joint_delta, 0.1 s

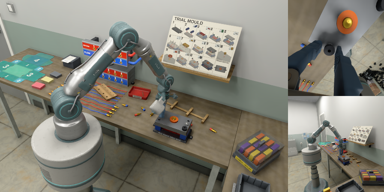R joints 22 42 105 -7 36 -139, 513 -218 120, -7 -4 -100, -84 -53 8, 41. Torso joints 307. Camera -377 -811 1059, 62 51 -60, 65 -76 2

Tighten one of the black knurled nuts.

R497498503483483343500
